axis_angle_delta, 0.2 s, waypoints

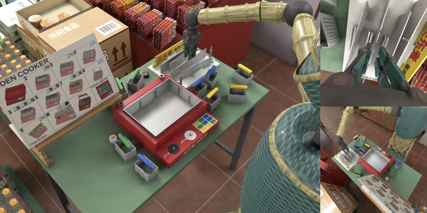R 804 -532 99, 0 0 -100, 99 -14 0, 18. Base. Camera 79 664 1233, 41 -52 -75, -79 -61 0

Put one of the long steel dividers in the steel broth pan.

position: 0.1 0.1 -0.6; rotation: -0.53 -0.84 0.10 0.1
base: 0.0 0.0 0.0
